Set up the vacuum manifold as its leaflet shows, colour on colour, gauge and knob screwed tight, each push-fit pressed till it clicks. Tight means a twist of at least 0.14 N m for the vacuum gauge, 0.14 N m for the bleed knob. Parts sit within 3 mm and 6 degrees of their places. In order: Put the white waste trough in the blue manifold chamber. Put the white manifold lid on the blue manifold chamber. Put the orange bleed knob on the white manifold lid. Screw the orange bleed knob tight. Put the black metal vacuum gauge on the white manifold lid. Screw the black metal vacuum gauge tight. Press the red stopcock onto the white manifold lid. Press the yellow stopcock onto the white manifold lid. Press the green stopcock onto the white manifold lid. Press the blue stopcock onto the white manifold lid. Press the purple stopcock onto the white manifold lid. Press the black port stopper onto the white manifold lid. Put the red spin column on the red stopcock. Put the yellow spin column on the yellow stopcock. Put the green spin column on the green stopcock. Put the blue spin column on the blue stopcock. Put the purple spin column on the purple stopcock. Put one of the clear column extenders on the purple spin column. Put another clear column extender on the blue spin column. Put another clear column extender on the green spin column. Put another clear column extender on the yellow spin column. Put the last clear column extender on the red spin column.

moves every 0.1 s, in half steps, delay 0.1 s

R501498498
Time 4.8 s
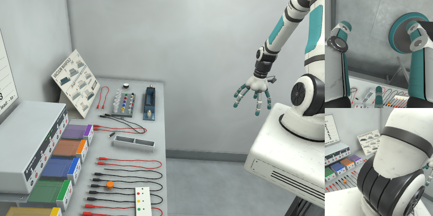C533 R624649506500600500445500417158t500410647i585472647m553573647r447573647l415472647e620505446

Ri502499499l498499499
Ri510497495l490497495
Ri519494489l481494489
Ri518494489l482494489
Ri516495489l484495489
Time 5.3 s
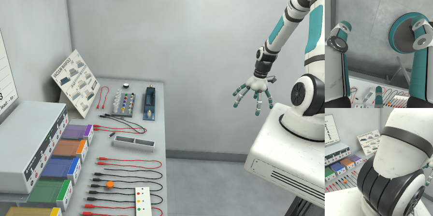C533 R624649506500600500445500417158t500410647i601467638m553573647r447573647l399467638e620505446

Ri512496491l488496491
hold
hold
R499500498
R489502495500504500500t500504500m498497500r502497500
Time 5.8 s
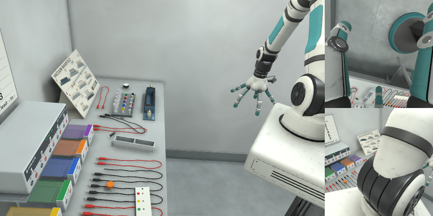C533 R624649506500600500445500417158t500410647i613463629m553573647r447573647l387463629e620505446

R476502489500508500500t500507500m496494500r504494500
R460506482500514500500t500510500m494492500r506492500
R444510477500520500500t500510500m494492500r506492500
R428512468500526500500t500509500m494492500r506492500
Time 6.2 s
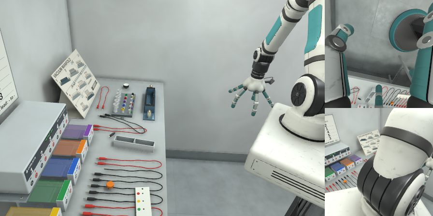C533 R618651503500600500438500422146t500419647i613463629m548565647r452565647l387463629e616504445

R413514461502530501500t500507500m494491500r506491500
R404518452500534500500t500505500m494491500r506491500
R399520447500538500500t500505500m494491500r506491500
R401520441499538502500t500506500m493491500r507491500
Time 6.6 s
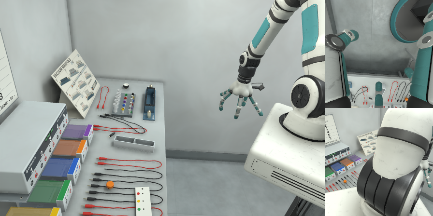C533 R598655494501600500421501439123t500428647i613463629m540555647r460555647l387463629e605504444

R405520436499538502500t500507500m493491500r507491500
R411520429499538502500t500508500m493491500r507491500
R414520426501538502500t500508500m493491500r507491500
R417520421499540502500t500508500m493491500r507491500
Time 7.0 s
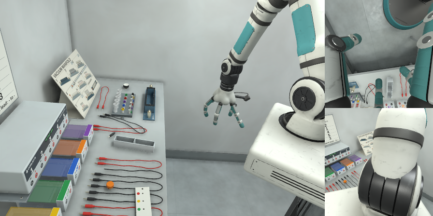C533 R577659480501600500407501464100t500437647i613463629m532545647r468545647l387463629e593504440

R421518416499540502500t500508500m493491500r507491500
R427518411499538502500t500508500m493490500r507490500
R430518408499538502500t500510500m493490500r507490500
R435518405499538502500t500510500m493490500r507490500
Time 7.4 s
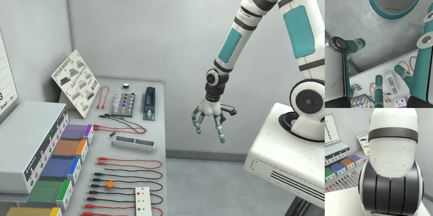C533 R560664461501600501400501493075t500447647i613463629m524534647r476534647l387463629e580506433

R440518400499538502500t500511500m493490500r507490500
R445518400499538502500t500511499m493490499r507490499
R449516399498538501500t500511499m493490499r507490499
R455514401498538501500t500511500m493490500r507490500
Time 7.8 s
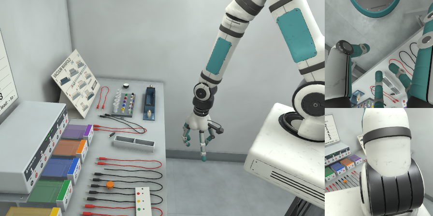C533 R546668440501600501402500522047t500460647i613463629m516522647r484522647l387463629e568508422

R459514408499534502500t500511500m497496500r503496500
R467512423499528502500t500511500m497496500r503496500
R472508439498522501500t500511500m498497500r502497500
R481506459498516501500t500511500m498497500r502497500
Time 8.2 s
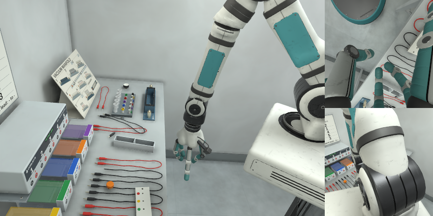C533 R537671421500600501410500544027t500474647i613463629m511516647r489516647l387463629e561510412

R489504474498512501500t500508496i499500501m494492496r506492496l501500501
R496500486t500501500i500501500m499499500r501499500l500501500
Rt500501501i500500499l500500499
R502498501500500500500t500505498i499500500m497496497r503496497l501500500
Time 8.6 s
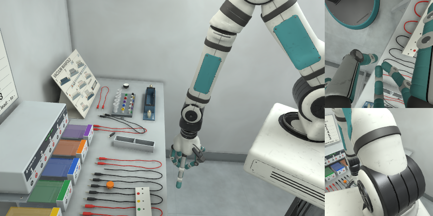C533 R535672415500600500414500551014t500482645i612464630m508511646r492511646l388464630e559510409

Rt500518490i498500501m491487491r509487491l502500501
Rt500501501i502499498m501501501r499502501l498499498
Rt500495504i502499498l498499498
Ri503499497l497499497
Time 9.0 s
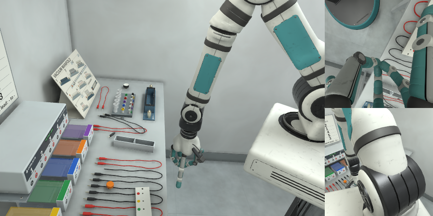C533 R535672415500600500414500551005t500490643i607465634m507507644r493507644l393465634e559510409

R506498502i504499497l496499497
Ri503499498m501502500r499501500
hold
Ri504499496
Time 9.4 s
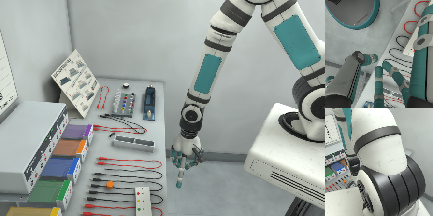C533 R535672416500600500414500551016t500484647i609464633m509512647r491513647l392465633e559510409

Ri504499496l496499496
hold
B501499501
Rl497499498 B504495502
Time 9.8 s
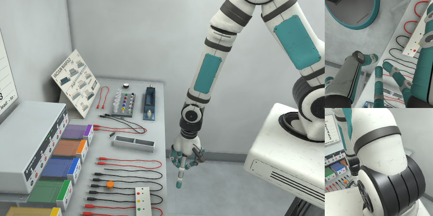C533 R535672416500600500414500551016t500484647i612463629m510513647r491513646l390464632e559510409

B508489505
R503498505l497499497 B513482508
B518477511
B522472513
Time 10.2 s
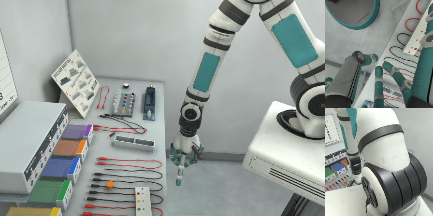C533 R534672421500600500413500549016t500484647i613463629m510513647r491513646l388464630e558510417

B525467515
B529462517
B532458520
B535455522
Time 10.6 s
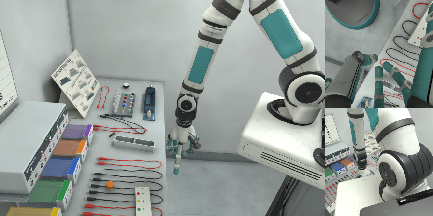C533 R531672435500600500410500545016t500484647i613463629m510513647r491513646l387463629e555510434

B538452523
B540449524
B542447525
B543445526
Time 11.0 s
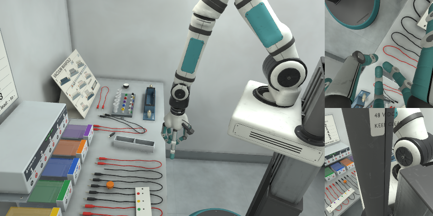C533 R525672456500600500407500538016t500484647i613463629m510513647r491513646l387463629e549510456

B544444526
B544444526
B543445526
B542446526
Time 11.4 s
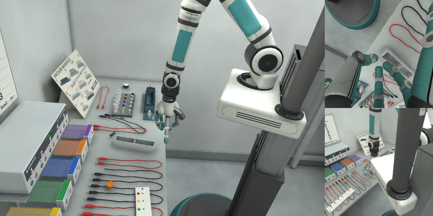C533 R517672479500600500405500530016t500484647i613463629m510513647r491513646l387463629e541510480

B542447525
B540449524
B538451523
B535454522
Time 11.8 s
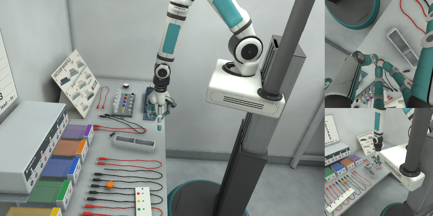C533 R507672499500600500403500523016t500484647i613463629m510513647r491513646l387463629e531510502

B532458520
B529463517
B526467515
B522472513
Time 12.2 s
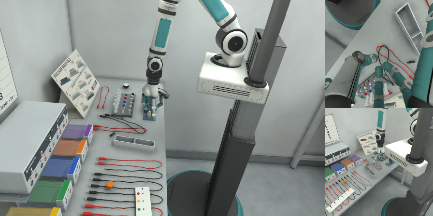C533 R499672514500600500402500517016t500484647i613463629m510513647r491513646l387463629e523510518

B517477511
B513483508
B509488506
B504494503
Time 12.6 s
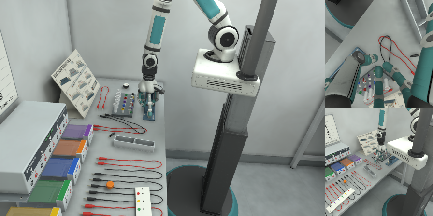C533 R495672522500600500401500514016t500484647i613463629m510513647r491513646l387463629e519510525

hold
hold
hold
hold
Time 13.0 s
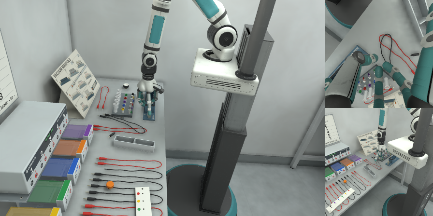C533 R494672522500600500401500514016t500484647i613463629m510513647r491513646l387463629e519510526

hold
hold
hold
R502500501
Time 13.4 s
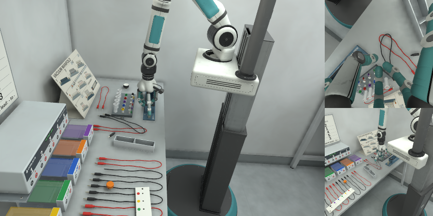C533 R494672523500600500401500514016t500484647i613463629m510513647r491513646l387463629e519510526

R500504492
R498508480499500502500
R493516467501500504500
R489524453501500504500
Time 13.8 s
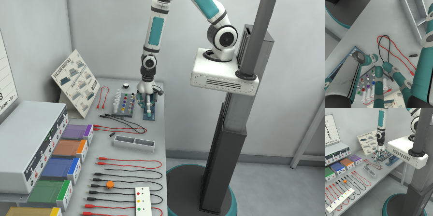C533 R493674518499600500401499514016t500484647i613463629m510513647r491513646l387463629e517512522

R485532439500500506500
R483536430500500506500
R483536430500500506500
R486534435500500506500
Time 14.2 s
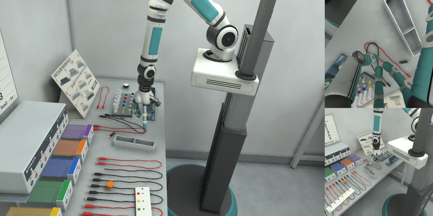C533 R489682503495600501401495514016t500484647i613463629m510513647r491513646l387463629e513520510

R487534438500500506500
R486538437500500508500
R485538439
R487536446
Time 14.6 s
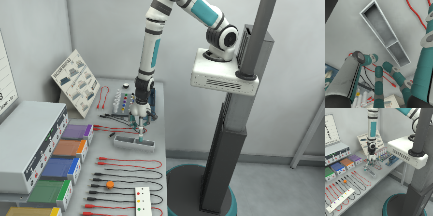C533 R485689491491600502401491513016t500484647i613463629m510513647r491513646l387463629e511526502

R490534457499502504500
R495528474
R497520489
R501510498
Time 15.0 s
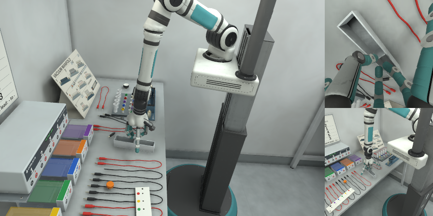C533 R483697483490599502402490514016t500484647i613463629m510513647r491513646l387463629e510535493

hold
hold
R502514501t500502500m499499500r501499500
R502526501t500505500m497496500r503496500
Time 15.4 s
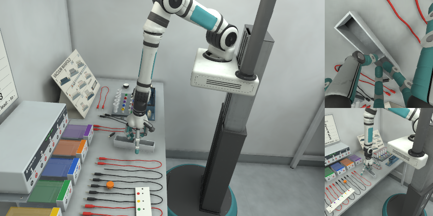C533 R483699482490599501402490514016t500484647i613463629m510513647r491513646l387463629e509537493

R502520501
Rt500505500m497496500r503496500
Rt500505500m497496500r503496500
Rt500505500m496496500r503496500
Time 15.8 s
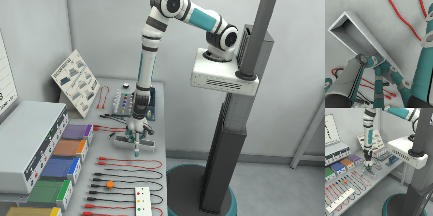C533 R483702482490599501402490514006t500490647i613463629m507509647r493509647l387463629e508540492

Rt500505499m495495501r505494501
R503496503t500502499m495494501r504496501
R503486503t500506496i498501502m496495495r504495495l502501502
R503472505t500510493i495502504m493492491r507492491l506502505
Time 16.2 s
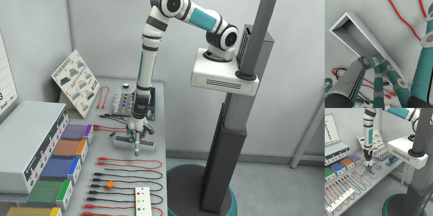C533 R483700482490599501402489514002t500491647i613463629m506507651r493507650l388464629e508538493

R505456518500508500500t500512492i494502505m493492489r508491490
R509446534500520500500t500510494i494502505m493491492l506502505
R512450556500528500500i494502505r507491493l506502505
R515462576502530501500i494502505l506502505
